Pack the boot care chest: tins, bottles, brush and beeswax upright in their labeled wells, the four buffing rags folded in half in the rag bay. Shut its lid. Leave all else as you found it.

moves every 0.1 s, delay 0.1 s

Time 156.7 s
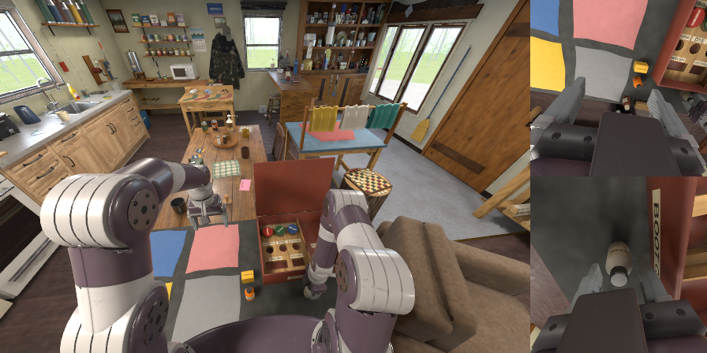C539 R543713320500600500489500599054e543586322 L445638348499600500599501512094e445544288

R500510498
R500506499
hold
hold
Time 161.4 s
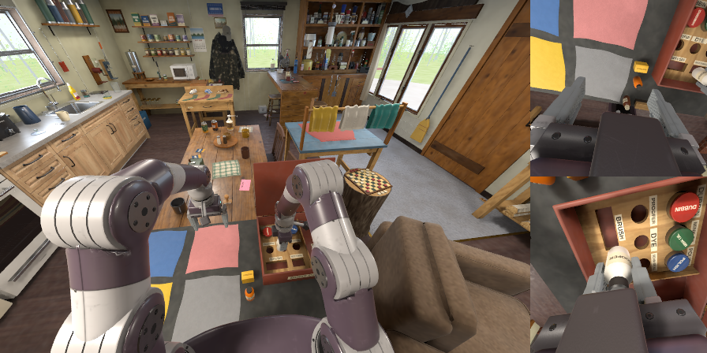C539 R511681358501600500488500599037e520566323 L446638348499600500599501512094e445545288

R481524522e487529519
R487526515e490527516
R493522509e493522512
R496515504e496515508
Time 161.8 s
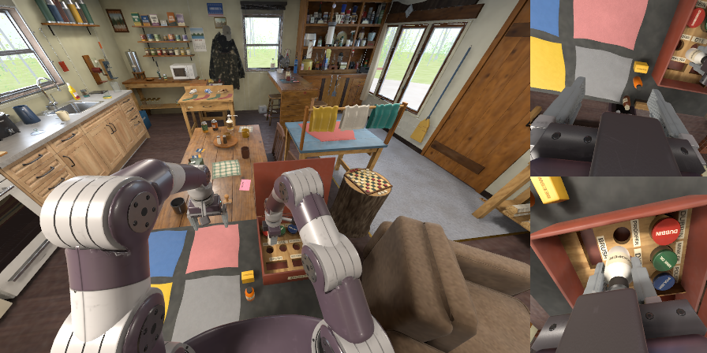C539 R504691366501600500488500599037e515576329 L446638347499600500599501512094e445545287

R498508501e498508504
Re499504502
hold
hold
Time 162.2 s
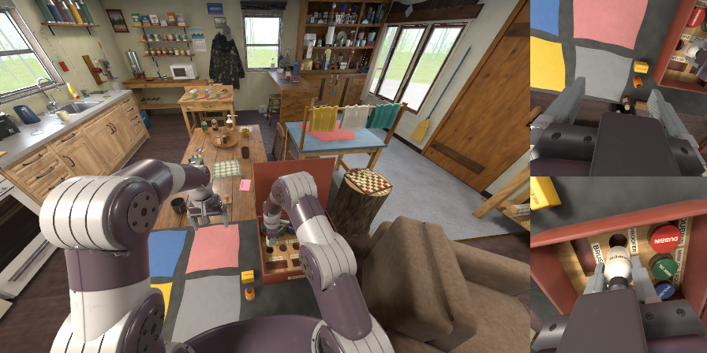C539 R503694367501600500488500599037e515578330 L446638348499600500599500512094e445545287

hold
hold
R501499499
hold
R501499499
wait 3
R500501499
R500503499
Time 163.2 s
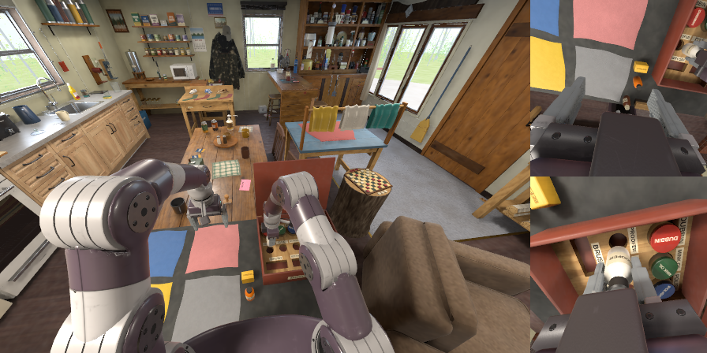C539 R504694367501600500488500599037e515579331 L446638348499600500599500512094e445545287

R500505499
R500505499
R500504499
R500504499
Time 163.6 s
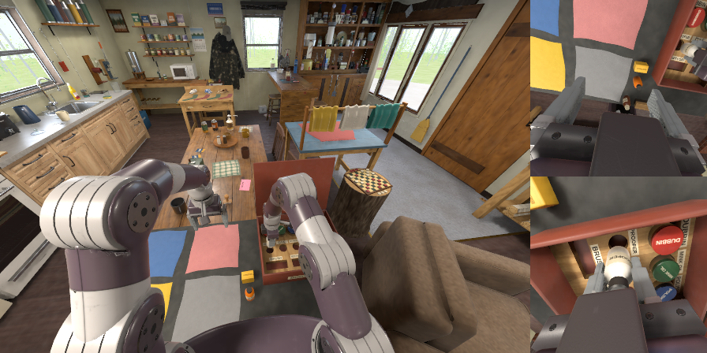C539 R504697367501600500488500599037e514580331 L446638348499600500599500512094e445545287

R501505499
R501505499
R500505499
R500505499
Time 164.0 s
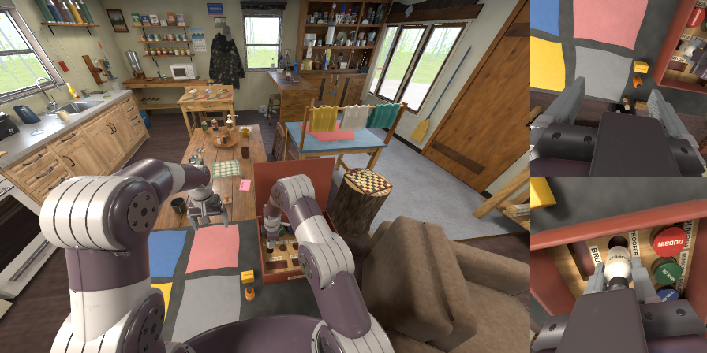C539 R504699367501600500488500599037e514582332 L446638348499600500599500512094e445545287

R500504499
R500504499
R500505499
R500505499
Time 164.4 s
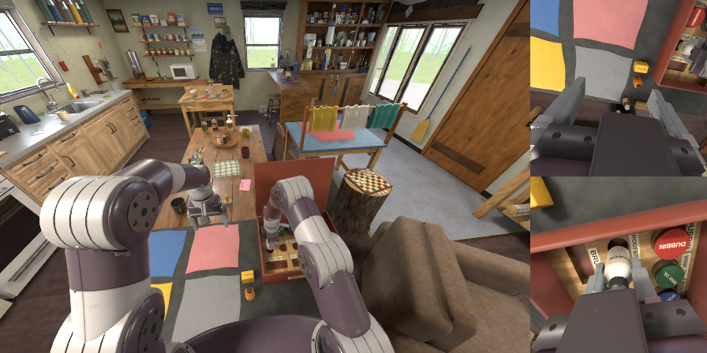C539 R504702368501600500488500599037e514584333 L446638348499600500599500512094e445545287

R500505499
R500505499
R500505499
R500504499
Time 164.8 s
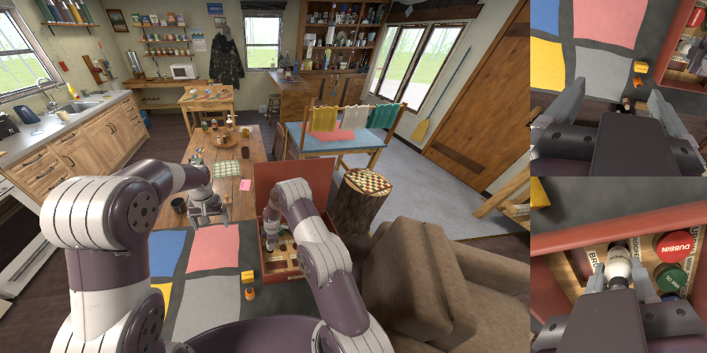C539 R503705368501600500488500599037e513587334 L446638348499600500599500512094e445545287

R500504499
R501505499
R501505499
R500504499
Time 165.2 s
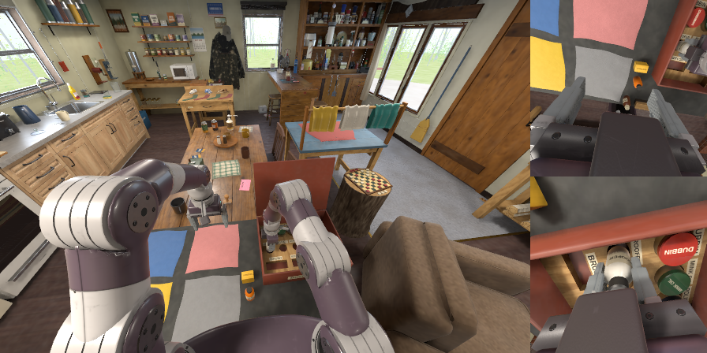C539 R504707367500600500488500599037e513589335 L446638348499600500599500512094e445545287

R500504499
R500505499
R500505499
R500505499
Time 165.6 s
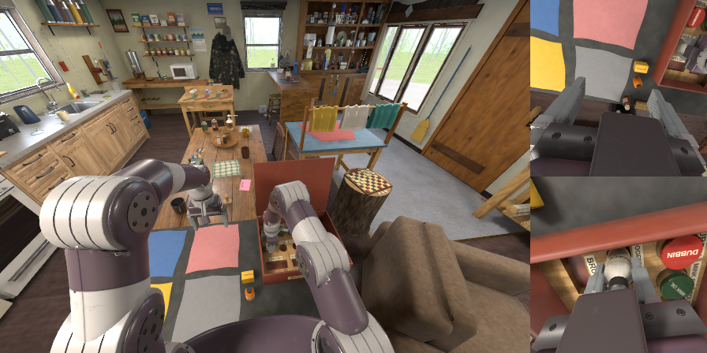C539 R503710367501600500488500599037e513591335 L446638348499600500599500512094e445545287

R500504499
R501504499
R501505499
R500505499
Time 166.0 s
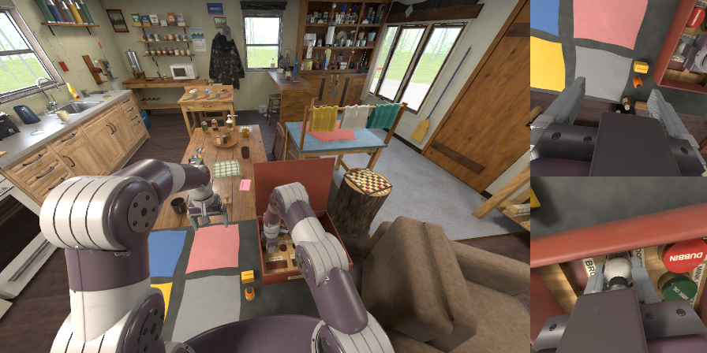C539 R504712367500600500488500599037e513593336 L446638348499600500599500512094e445545287

R500505500
R500505500
R501504499
R500499499
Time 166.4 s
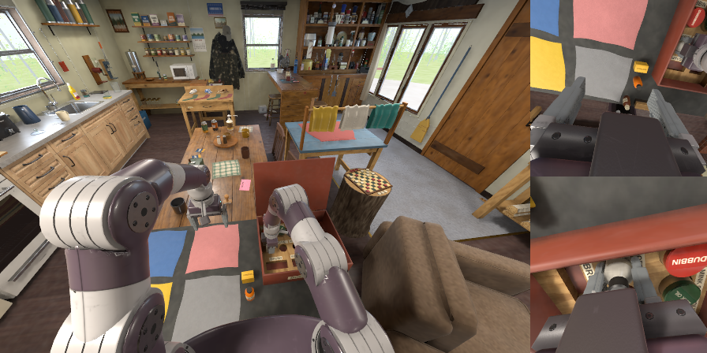C539 R503714368500600500488500599037e513594337 L446638348499600500599500512094e445545288

hold
R500499499
hold
hold
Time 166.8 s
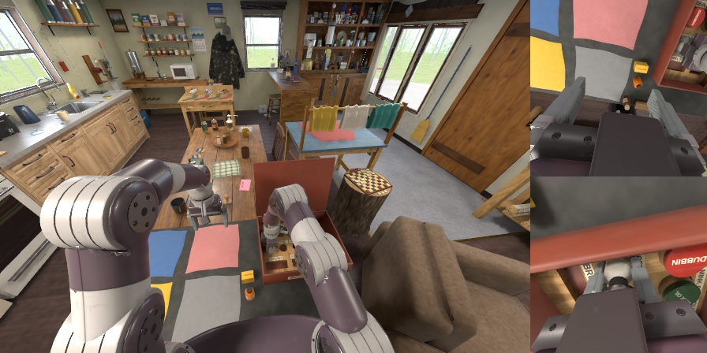C539 R503714368500600500488500599037e513594336 L446638348500600500599500512094e445545287

hold
R501499499500500500517
hold
hold
